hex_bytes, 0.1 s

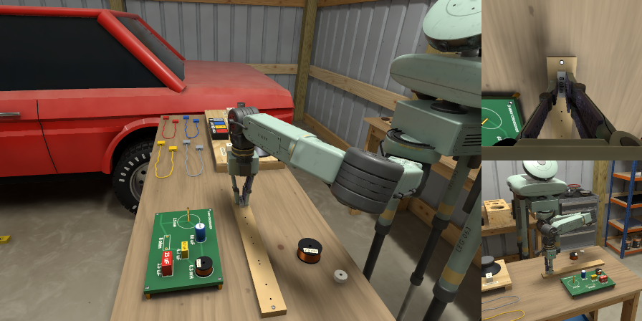R 15 475 717, 0 100 0, 98 0 18, 12. Base. Camera 512, 1 44 90, 100 -3 0

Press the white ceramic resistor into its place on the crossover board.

7F87F5798800800800FFF800800800
